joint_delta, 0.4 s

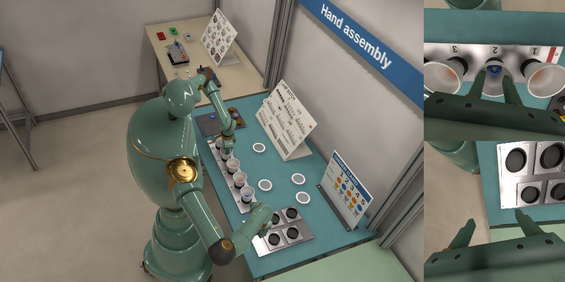R joints 81 77 -104 122 -130 84 -83, 330 -357 154, -1 0 -100, 96 30 -1, 85. L joints 70 53 -106 120 82 -81 97, 322 224 78, 1 0 -100, 3 100 0, 36. Torso joints 461. Base. Camera -2 -1026 1547, 13 67 -73, 99 -17 2

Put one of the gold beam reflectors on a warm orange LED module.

R500499500500499501501500 L547549516526566473471496 B500500500
